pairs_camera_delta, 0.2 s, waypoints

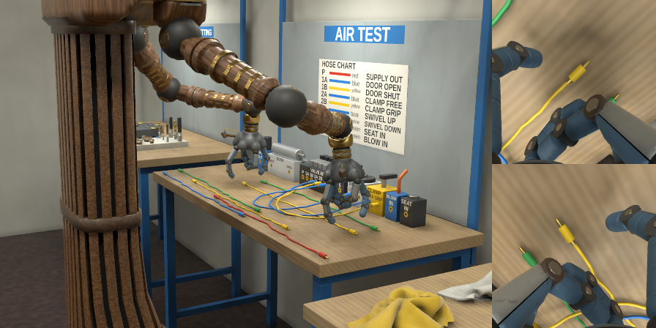R 319 161 2071, 10 99 6, -57 1 82, 0, tips 0 35 114, 65 0 179, 0 -8 138, -64 0 179. L 3 35 2674, -8 93 35, -46 -35 82, 0, tips 0 -36 115, 64 0 179, 0 7 139, -64 0 179. Base. Camera 628, 0 -98 -20

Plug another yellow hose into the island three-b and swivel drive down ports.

R: position x=+1 y=+3 z=+1 rotation rx=+0.0 ry=+1.7 rz=+0.4 thumb thumb_x=+0 thumb_y=+0 thumb_z=+2 index index_x=+0 index_y=+0 index_z=+0 middle middle_x=+0 middle_y=-1 middle_z=-1 ring ring_x=+0 ring_y=+0 ring_z=+0 | L: position x=+1 y=+4 z=-1 thumb thumb_x=+0 thumb_y=+1 thumb_z=+2 index index_x=+0 index_y=+0 index_z=+0 middle middle_x=+0 middle_y=+1 middle_z=-2 ring ring_x=+0 ring_y=+0 ring_z=+0 | base forward=+0 left=+0 turn_left=+0.0
